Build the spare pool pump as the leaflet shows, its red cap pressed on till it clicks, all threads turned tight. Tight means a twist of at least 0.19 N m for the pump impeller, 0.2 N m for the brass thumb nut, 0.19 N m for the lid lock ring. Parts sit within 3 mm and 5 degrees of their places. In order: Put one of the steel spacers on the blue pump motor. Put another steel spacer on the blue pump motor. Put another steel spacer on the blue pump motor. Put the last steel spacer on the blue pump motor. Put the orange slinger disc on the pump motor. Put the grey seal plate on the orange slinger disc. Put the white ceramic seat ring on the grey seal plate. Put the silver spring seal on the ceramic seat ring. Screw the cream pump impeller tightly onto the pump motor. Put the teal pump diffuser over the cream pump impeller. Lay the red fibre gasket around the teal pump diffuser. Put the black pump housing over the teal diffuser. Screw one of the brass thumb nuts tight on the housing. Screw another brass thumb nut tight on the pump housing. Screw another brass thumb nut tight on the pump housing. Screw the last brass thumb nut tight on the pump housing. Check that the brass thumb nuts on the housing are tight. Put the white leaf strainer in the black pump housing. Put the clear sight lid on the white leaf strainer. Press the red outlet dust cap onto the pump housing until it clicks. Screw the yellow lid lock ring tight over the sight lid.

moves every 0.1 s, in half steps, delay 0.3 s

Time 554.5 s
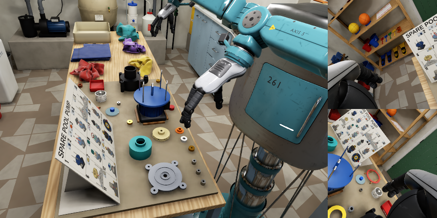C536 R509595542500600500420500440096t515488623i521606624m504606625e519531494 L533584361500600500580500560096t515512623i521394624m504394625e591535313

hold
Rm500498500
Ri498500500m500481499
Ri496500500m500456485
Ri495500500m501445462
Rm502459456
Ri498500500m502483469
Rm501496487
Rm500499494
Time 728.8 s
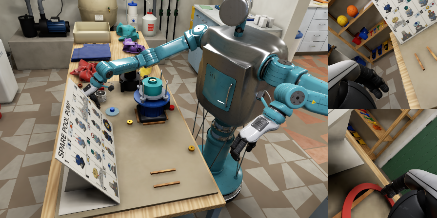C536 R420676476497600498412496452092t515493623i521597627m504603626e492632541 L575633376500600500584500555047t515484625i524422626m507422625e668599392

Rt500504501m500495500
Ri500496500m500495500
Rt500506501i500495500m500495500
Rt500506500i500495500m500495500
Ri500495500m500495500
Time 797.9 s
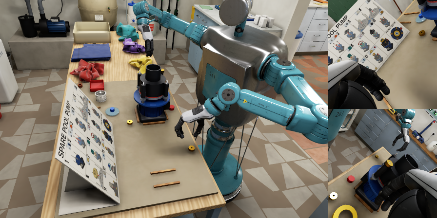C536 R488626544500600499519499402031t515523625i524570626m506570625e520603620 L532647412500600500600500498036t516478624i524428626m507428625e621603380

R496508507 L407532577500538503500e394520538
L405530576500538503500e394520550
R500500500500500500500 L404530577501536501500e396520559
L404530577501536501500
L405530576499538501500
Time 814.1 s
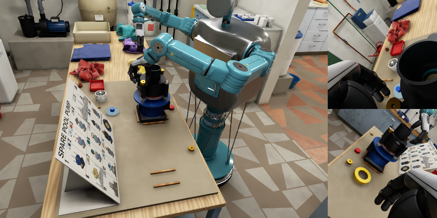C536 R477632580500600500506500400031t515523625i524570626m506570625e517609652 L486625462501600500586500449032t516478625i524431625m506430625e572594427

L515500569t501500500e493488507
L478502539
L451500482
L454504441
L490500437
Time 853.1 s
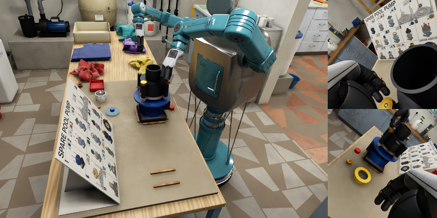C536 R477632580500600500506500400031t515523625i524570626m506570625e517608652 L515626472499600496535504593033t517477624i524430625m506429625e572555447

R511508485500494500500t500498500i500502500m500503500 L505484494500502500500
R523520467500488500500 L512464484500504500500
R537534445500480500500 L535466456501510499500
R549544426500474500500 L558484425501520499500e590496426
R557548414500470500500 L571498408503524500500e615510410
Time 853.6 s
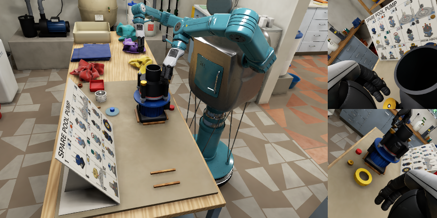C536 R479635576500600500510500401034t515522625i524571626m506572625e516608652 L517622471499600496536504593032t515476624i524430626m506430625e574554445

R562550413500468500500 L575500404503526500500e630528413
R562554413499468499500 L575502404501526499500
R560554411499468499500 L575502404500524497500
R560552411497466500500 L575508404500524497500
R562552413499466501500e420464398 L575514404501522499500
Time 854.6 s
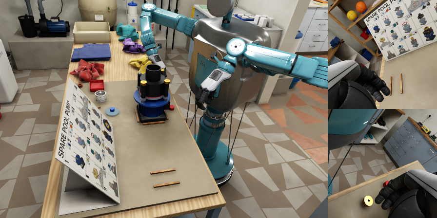C536 R510662531500600501563501422035t515522625i524572626m506572625e483592615 L555625422499600500573501568032t515476624i524430626m506430625e643584416

L539524452500514497500
L522512474
R500500500500500500500 L507504490500502500500
hold
L500500500
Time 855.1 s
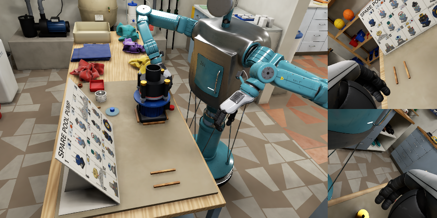C536 R515666525500600500569500427035t515522625i524572626m506572625e479593605 L568632406500600500583500556032t515476624i524430626m506430625e659602421

R499502499
R501514499
R508532497
R510544495
R510548495e493516475
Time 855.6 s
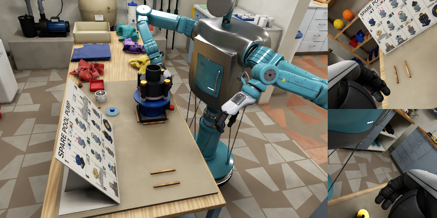C536 R515666524500600500569500427035t515522625i524572626m506572625e479593605 L568632406500600500583500556032t515476624i524430626m506430625e659602421

R507544498
R503534500
R500520500
R500508500
hold
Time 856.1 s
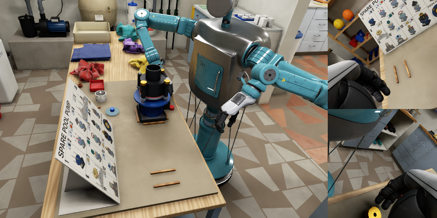C536 R517678524500600500569500427035t515522625i524572626m506572625e477598599 L568632406500600500583500556032t515476624i524430626m506430625e659602421

Rt500504500i500497500m500498500
Rt500507500i500494500m500495500
Ri500494500m500495500
Rt500506500i500494500m500495500
Rt500505500i500494500m500495500
Rt500500499i500498500m500495500
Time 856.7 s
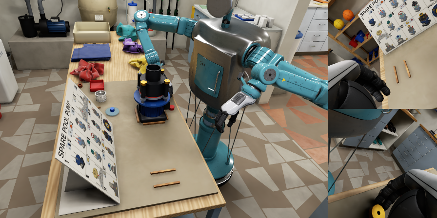C536 R517679524500600500569500427027t515526625i524568626m506569625e477598599 L568632406500600500583500556032t515476624i524430626m506430625e659602421

Rt500500499m500495500
Rt500506499i499496499m500499499
Rt501513497i499493498m500498498
Rt501516496i499492498m500496498
hold
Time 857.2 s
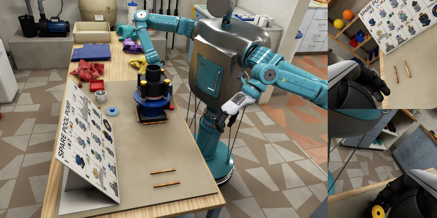C536 R517679524500600500569500427022t515527625i524564626m506564626e477598599 L568632406500600500583500556032t515476624i524430626m506430625e659602421

hold
Rm500494498
R500490500t502513497
R494462500
R483430501500506500500
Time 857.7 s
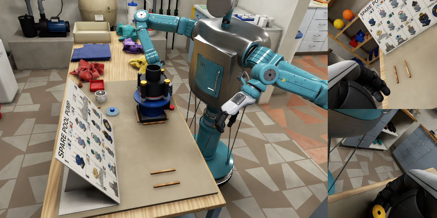C536 R517679524500600500569500427018t514530624i524563626m507564625e477598599 L568632406500600500583500556032t515476624i524430626m506430625e659602421

R468402503500516500500e516454542
R455386505500524500500t503514496i498491497e522448550
R449380505500528500500t503516495m499493497e523452551
R448378504500528500500t503517495i498490497m499492497
R445378504500528500500
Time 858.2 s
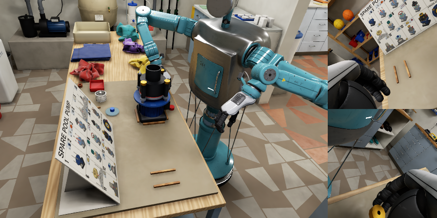C536 R512662524500600500563500422018t514530625i525563626m507564625e481589608 L568632406500600500583500556032t515476624i524430626m506430625e659602421

R442380501501528499500m500493497
R436384493501530499500e514460505
R431404472501530501500e506452481
R428442436501528501500e489460441
R435478405500526500500e481466412
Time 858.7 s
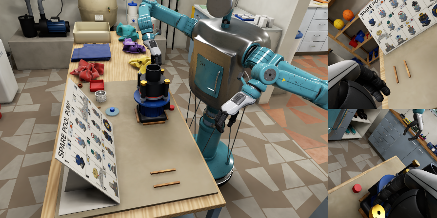C536 R499633525500600500543500410018t515530625i524563626m506563625e485582617 L568632406500600500583500556032t515476624i524430626m506430625e659603421

R456496383500528500500e485464396
R478500385499528501500e493466396
R493502407499520501500e498478414
R498504438499512501500e502486445
R497502470e503490473
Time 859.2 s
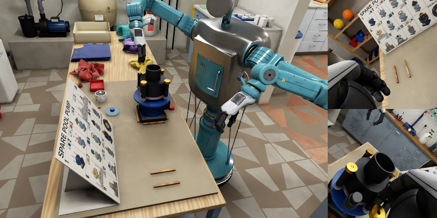C536 R481618503501600501515501401018t515530625i524563626m506563625e483569595 L568632406500600500583500556032t515476624i524430626m506430625e659602421

R500502494499502501500t502515495m500495498e500500497
Rt502512497i498492498m500496499e499502501
hold
hold
R509514502m500495498
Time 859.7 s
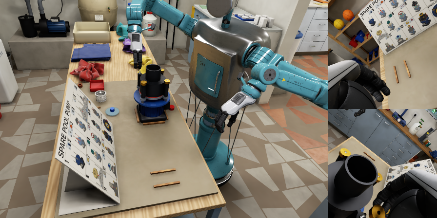C536 R481618492500600500507500400018t515530625i524563626m506563625e484567587 L568632406500600500583500556032t515476624i524430626m506430625e659602421

R516524504500500497500
R513520501
R507510498t501513496
R503504497
R498502496
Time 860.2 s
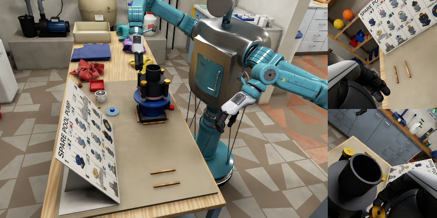C536 R483621492501600500507500400019t515530625i524563626m506564625e483568588 L568632406500600500583500556032t515476624i524430626m506430625e659602421

R496502496
R494502500
R497502503
R500502506
R500504503
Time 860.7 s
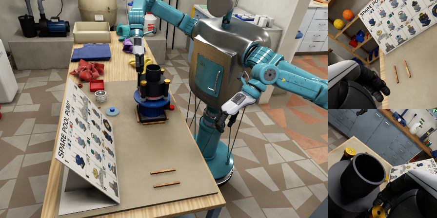C536 R483623492502600500507500400018t515530624i524563626m506563625e483569587 L568632406500600500583500556032t515476624i524430626m506430625e659602421

R500504500
R500504500t502514496i499490497m500494498
R500504500
hold
hold
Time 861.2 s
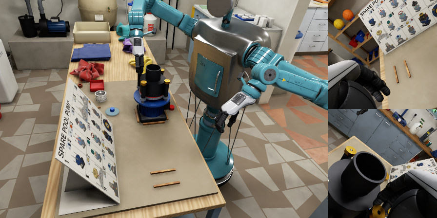C536 R483623492502600500507500400018t515530624i524564626m506564625e483569587 L568632406500600500583500556032t515476624i524430626m506430625e659602421

hold
R501504501500530500500
R501508501500562500500e534436496
R503506500500576500500t502515496i497490497e552412482
R501502501500576500500t502514496i498491497
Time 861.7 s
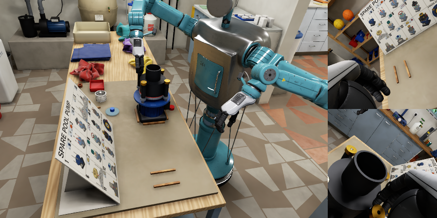C536 R483624492502600500504500400018t515530624i525563626m506564625e484567588 L568632406500600500583500556032t515476624i524430626m506430625e659602421

R501500501499554501500t502506499i499496499m500498499e534454477
R501500501499524501500t501500500i501500500m500501500
Rt501499500i500502500m500501500
Rt501498500i500502500m500502500
Rt501498500i499502500m500502500
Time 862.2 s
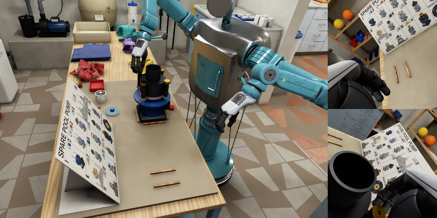C536 R483625492501600498449499414019t514530624i525563626m507564625e493553583 L568632406500600500583500556032t515476624i524430626m506430625e659602421

Rt501496500i500505500m500504500
Rt500496500i499507499m500505500
Ri499504499m500503500
Ri499501500m500501500
R497500500t500499500m500499500
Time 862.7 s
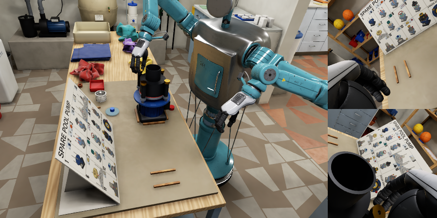C536 R483625492501600498448499414027t515526625i525568626m507568625e493552583 L568632406500600500583500556032t515476624i524430626m506430625e659602421

R482500499501500501500i500499500e489514500
R465500497503500503500e479528502
R494500483e480528489
R545500466e494510468
R564498483e509490476
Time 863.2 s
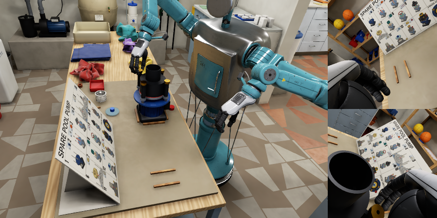C536 R482625492501600499448499414031t515524625i524571626m507570625e492554583 L568632406500600500583500556032t515476624i524430626m506430625e659602421

R550498516t505505500
R495500547
R440500553t501501500
R429504524
R454504482i498495499m499494498
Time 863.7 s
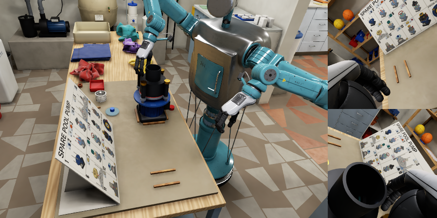C536 R489625490499600500449500414032t515523625i524570625m507570625e491555581 L568632406500600500583500556032t515476624i524430626m506430625e659602421

R508500453m500499500e506492449
R555500450e519476441
R564500480
R549500518
R495502547
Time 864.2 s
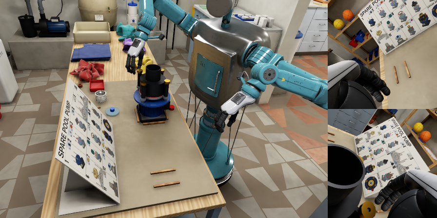C536 R481625490500600500448500414034t512521625i524570625m507570625e490557580 L568632406500600500583500556032t515476624i524430626m506430625e659602421

R440500553
R429502524e474540534
R451504485m499494498
R505500456i499496500
R554498447
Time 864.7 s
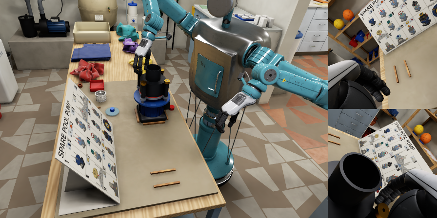C536 R484625495500600499449499414036t515524625i525574626m507575627e489557587 L568632406500600500583500556032t515476624i524430626m506430625e659602421

R564500480i501500500m500501500
R547500519i501500500m500501500e512480511
R493500548
R443500553
R430504523m499495499
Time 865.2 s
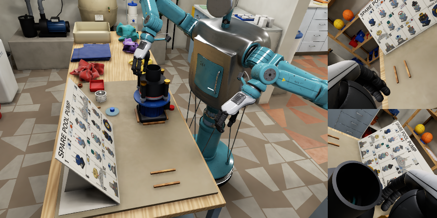C536 R488625489500600500449500414031t515523625i524569625m507570625e489558581 L568632406500600500583500556032t515476624i524430626m506430625e659602421

R451504485m499493499
R505500456i498496499m500498500e506492449
R553500448i499499500
R564500480
R547500519
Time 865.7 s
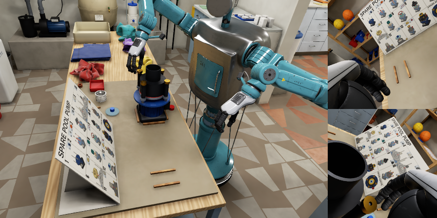C536 R478625494500600499449499414031t515524625i525570626m506570625e487562587 L567632406500600500583500556032t515476624i524430626m506430625e659602421

R495500547
R441500552e488516560
R429502524
R451504485m499494498
R507500454
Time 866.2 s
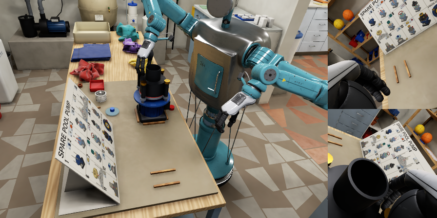C536 R488625492500600499449499414033t515524625i524569626m508574627e489558584 L568632406500600500583500556032t515476624i524430626m506430625e659602421

R554500447m499500500
R564500480m500501501e519476471
R547500519
R493500548
R441500555
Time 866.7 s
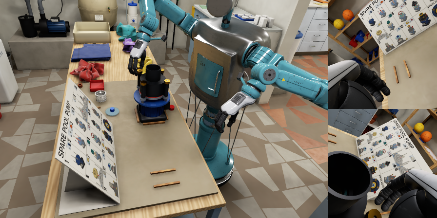C536 R483625489500600500449500414035t512519625i524570626m506569625e488560581 L568632406500600500583500556032t515476624i524430626m506430625e659602421

R429504524m499495498
R453504483m499493498e494508480
R507500454m500498499e506490449
R553500448e515480443
R564500480m500501500
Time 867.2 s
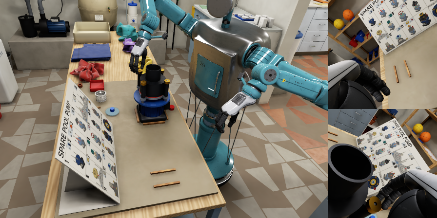C536 R479625495500600499449499414032t515524625i524571626m507570625e487561587 L568632406500600500583500556032t515476624i524430626m506430625e659602421

R547500519
R495502547
R440500553
R429502524m499495499e488518530
R451504485m499493499e496506480
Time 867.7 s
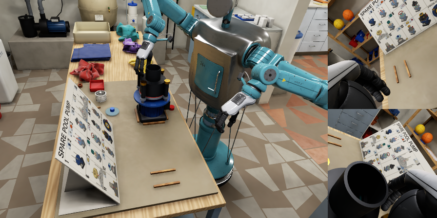C536 R489625490500600500449500414031t515523625i524569626m506570625e490557581 L568632406500600500583500556032t515476624i524430626m506430625e659602421

R507500454m500498500
R553500448
R564500480m500501500
R549498518
R495500547e499498545
